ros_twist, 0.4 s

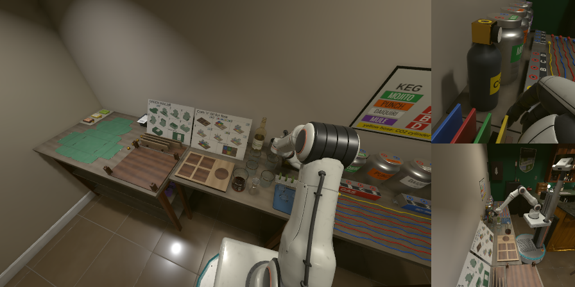R 733 -182 79, 48 -8 -87, -15 -99 1, 53, tips 21 15 177, 22 119 178, 9 61 98, -14 57 88, -30 57 79. Base. Camera 23 176 817, 70 17 -69, 24 -97 0

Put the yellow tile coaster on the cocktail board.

twist: {linear: {x: -0.020, y: 0.047, z: 0.160}, angular: {x: 0.12, y: -0.03, z: -0.17}}
gripper: {position: 0.038}
thumb: {thumb_x: 0.000, thumb_y: 0.000, thumb_z: 0.000}
index: {index_x: 0.000, index_y: 0.000, index_z: 0.000}
middle: {middle_x: 0.003, middle_y: 0.000, middle_z: -0.009}
ring: {ring_x: -0.002, ring_y: 0.002, ring_z: -0.011}
little: {little_x: -0.001, little_y: 0.002, little_z: -0.006}
cmd_vel: {linear: {x: 0.000, y: 0.000}, angular: {z: 0.000}}
